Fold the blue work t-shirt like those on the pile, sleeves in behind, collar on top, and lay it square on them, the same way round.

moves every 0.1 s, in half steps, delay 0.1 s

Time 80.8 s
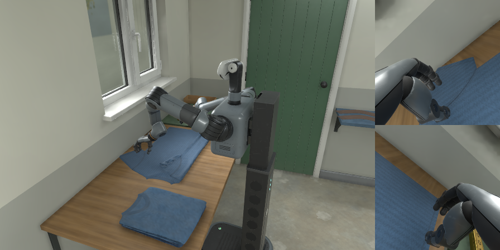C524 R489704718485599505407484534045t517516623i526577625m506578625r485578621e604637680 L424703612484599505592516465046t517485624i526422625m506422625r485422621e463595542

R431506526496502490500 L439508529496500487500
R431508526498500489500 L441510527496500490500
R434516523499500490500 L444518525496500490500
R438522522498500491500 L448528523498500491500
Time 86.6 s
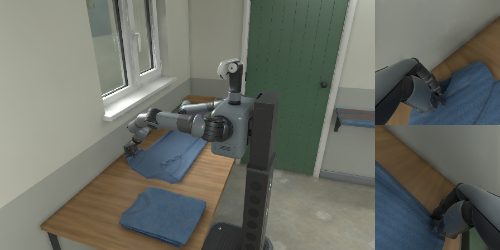C524 R467718726499600500406499535000t516536624i524551625m506552626r487547621e571655681 L404717622499600501594501465000t516464625i524447626m506449625r487453621e458622545

Lt503478492i499514495m500507496
Lt505466485i498521491m500511494
Lt505463482i498522489m500512493
Lm500512494
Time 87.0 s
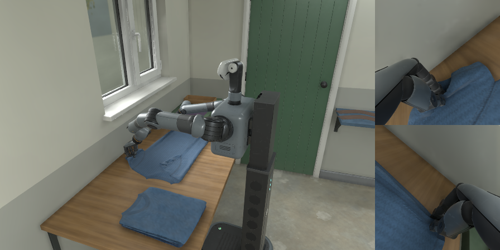C524 R467718726499600500406499535000t516536624i524551625m506552626r487547621e571655681 L404717622499600500594501465000t516463625i524449625m506450625r487453621e458622545

hold
R501506501 L501502499
R501502501500500500500 L501494499500500500500t506465483
R503498500500500503500 L503480497500500503500
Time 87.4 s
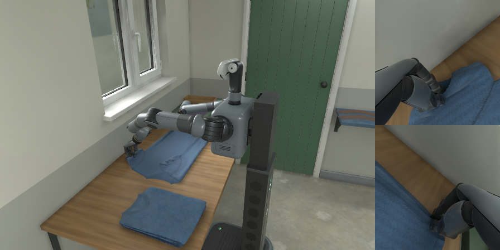C524 R467718726499600500406499535000t516536624i524551625m506552626r487547621e571655681 L404717622500600500594500465000t515462624i524448625m506449626r487453621e458622545

R504492499501500504500 L506466497501500504500
R507486499503500506500 L514456495503498506500
R507484499502500509500 L523454492503500506500
R509484498502500509500 L530454488501500507500
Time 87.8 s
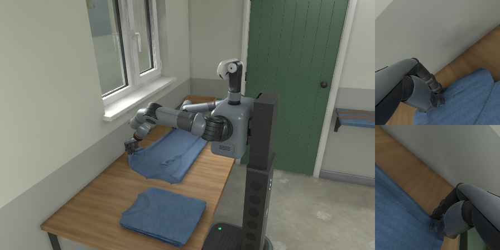C524 R468716726496600501406496535000t516536624i524550625m506552626r487547621e574655681 L406710621496600502594504465000t515462624i524448625m506449626r487453621e458614544

R510484496504500507500 L533458486501500507500
R513486496504500507500 L537462487503500506500e516442496
R514486495502500509500 L539466486501500504500
R517486495502500509500 L543470485501500504500
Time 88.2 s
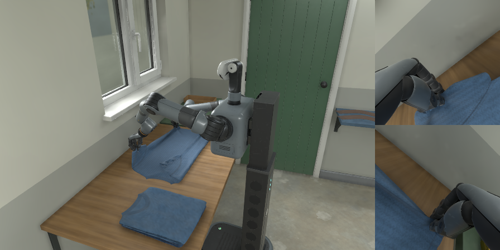C524 R470712725490599504407489534000t516536624i524550625m506552626r487547621e579654682 L414701619491600504593510465000t515462624i524448625m506449626r487453621e461601542

R519486494501500507500 L545474483501500504500
R519488491501500507500e531484501 L546476482501500504500
R519490491504500507500 L546478482500500506500
R520490492504500507500 L549482482501500507500
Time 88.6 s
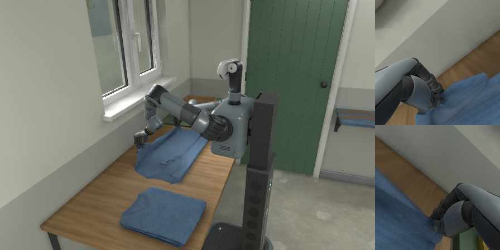C524 R474710724484599506408483534000t516536624i524550625m506552626r487547621e586651682 L424695615487599505593514465000t515462624i524448625m506449626r487453621e464592540

R521492494501500507500 L550486484
R520494495501500507500 L544490486501500504500
R516496494503500506500 L534492487
R512498495501500504500 L526496490501500501500
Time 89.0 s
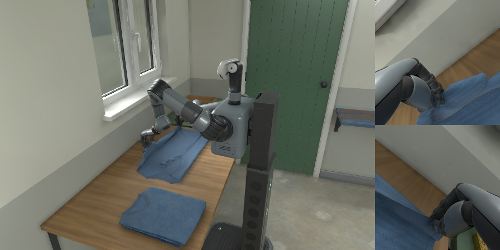C524 R478708722479597508409477534000t516536624i524551625m506552626r487547621e593650681 L434692611483598506592518466000t515462624i524448625m506449626r487453621e467585539

R507498496 L516498494
L509500498
hold
R500500500
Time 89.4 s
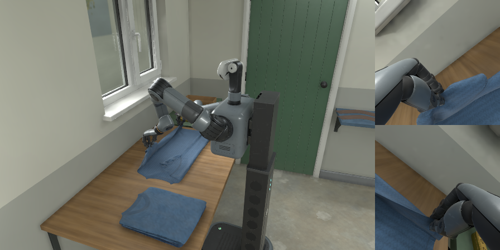C524 R479707722477597508409476534000t516536624i524551625m506552626r487547621e596649680 L437691610482598507592519466000t515462624i524448625m506449626r487453621e468584539

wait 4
R501498499
hold
hold
hold
R503500500501500501500 L506500497
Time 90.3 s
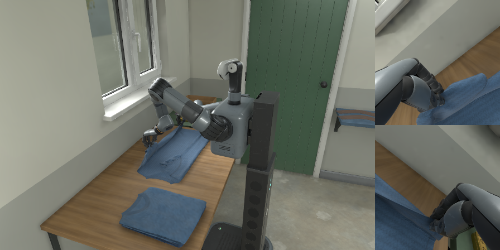C524 R480707721478597508409476534000t516536624i524551625m506552626r487547621e596649680 L437692610483598507592519466000t515462624i524448625m506449626r487453621e468584539

R506498497 L513500493500500503500
R510498496501500504500 L522498491
R514496495503500506500 L532496490501500504500
R520500492503500506500 L539498486
